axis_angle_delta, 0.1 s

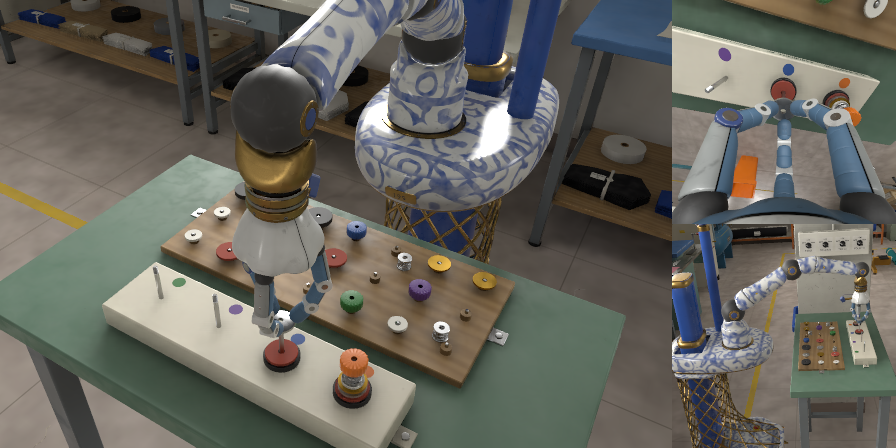R 670 89 994, 0 -1 -100, 30 95 -1, 17, tips 0 -16 147, 15 9 147, -15 9 147. Base. Camera 1065 374 1498, -69 -38 -62, -50 87 2

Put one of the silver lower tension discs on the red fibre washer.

position: 0.0 0.0 -0.6; gripper: 0.3; thumb: 0.0 1.5 -0.8; index: -2.0 -1.2 -1.2; middle: 1.9 -1.2 -1.2
base: 0.0 0.0 0.0
